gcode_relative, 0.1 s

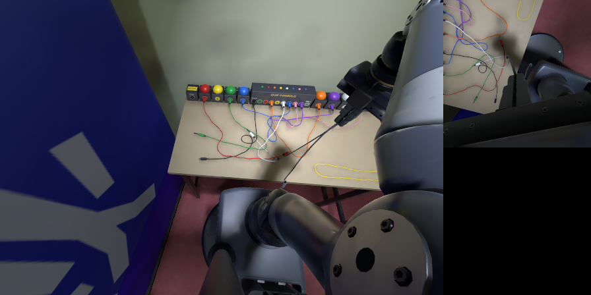R 283 -119 402, 3 -3 -100, -81 -58 -1, 3. Base. Head 5 62. Camera 4 159 729, 47 4 -88, 9 -100 0

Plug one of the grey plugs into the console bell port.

G91 G1 X11.7 Y-19.5 Z6.7 A-0.4 B-0.4 C3.0 S0.0
